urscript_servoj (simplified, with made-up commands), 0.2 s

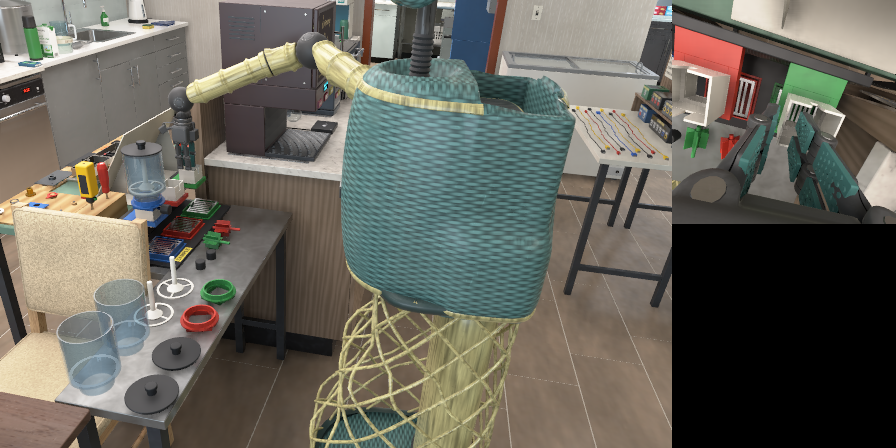R joints 110 58 45 75 -73 -66 15, 804 -617 216, 1 -1 -100, -10 -99 1, 22. Torso joints 728. Base. Camera 126 1157 952, 6 -88 -46, -99 -10 4
servoj([1.9124, 1.0177, 0.7902, 1.3159, -1.2658, -1.1478, 0.2679])
rq_move(205)
set_torso([0.728])
set_base([0.000, 0.000, 0.0000])

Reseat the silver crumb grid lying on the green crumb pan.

servoj([1.9725, 1.0700, 0.7702, 1.4062, -1.3412, -1.1306, 0.3171])
rq_move(201)
set_base([0.000, 0.000, 0.0001])
